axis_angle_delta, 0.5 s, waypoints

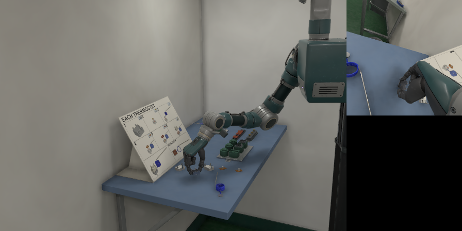R 522 80 36, 1 1 -100, 79 61 1, 15, tips 15 24 124, 16 65 125, 6 44 70, -10 40 63, -21 39 57. Base. Camera 335 1384 642, 19 -94 -27, -98 -19 -5

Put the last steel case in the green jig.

position: -7.5 -10.8 3.1; rotation: 0.00 -0.01 -1.00 25.8; gripper: 0.0; thumb: 0.1 1.4 -0.3; index: 0.2 -1.4 -0.4; middle: 0.0 0.0 -0.6; ring: 0.0 0.1 -0.6; little: 0.0 0.1 -0.4
base: 0.0 0.0 0.0
